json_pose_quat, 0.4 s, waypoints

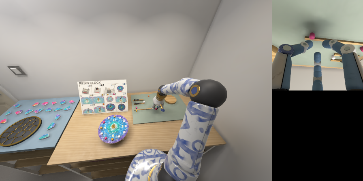R 549 -87 70, 27 2 -96, 36 92 12, 25, tips 0 -21 147, 18 10 147, -18 10 147. Base. Camera 25 142 704, 77 -8 -64, -10 -99 0
{"arm": {"position": [0.549, -0.087, 0.070], "rotation": [0.131, 0.193, 0.972, 0.038], "gripper": 0.025, "thumb": [0.000, -0.021, 0.147], "index": [0.018, 0.010, 0.147], "middle": [-0.018, 0.010, 0.147]}, "base": [0.000, 0.000, 0.000]}

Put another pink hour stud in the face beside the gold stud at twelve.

{"arm": {"position": [0.553, -0.106, 0.059], "rotation": [0.144, 0.250, 0.957, 0.040], "thumb": [0.000, -0.020, 0.146], "index": [0.018, 0.010, 0.146], "middle": [-0.018, 0.010, 0.146]}}
